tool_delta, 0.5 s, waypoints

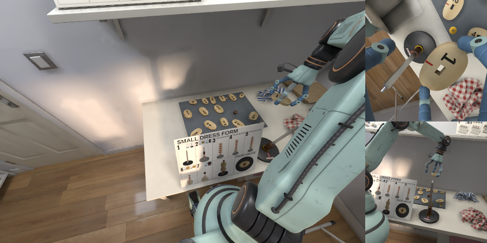R 456 405 407, -20 97 -16, 74 26 62, 92, tips 0 -53 147, 49 25 147, -49 25 147. Base. Camera 725, 0 82 57, 100 0 0

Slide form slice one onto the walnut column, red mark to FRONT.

R399461480501474412485t500500500i491498500m509498500 B500500500
